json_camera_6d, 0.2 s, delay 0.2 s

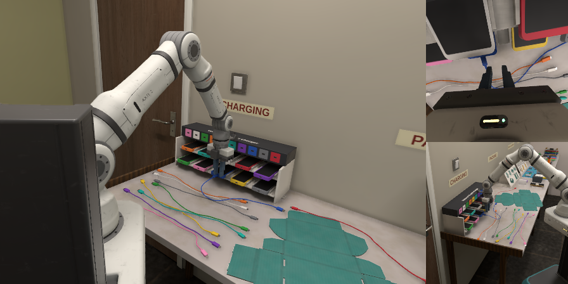R 24 132 1079, -6 95 32, 76 25 -60, 21. Base. Camera 537, 7 -95 -31
{"arm": {"position": [0.024, 0.132, 1.079], "rotation": [0.645, -0.203, 0.737, 0.762, 0.249, -0.598], "gripper": 0.021}, "base": [0.000, 0.000, 0.000]}

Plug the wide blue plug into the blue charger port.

{"arm": {"position": [0.106, 0.153, 0.996], "rotation": [0.953, -0.029, 0.300, 0.294, 0.316, -0.902], "gripper": 0.024}, "base": [0.000, 0.000, 0.000]}
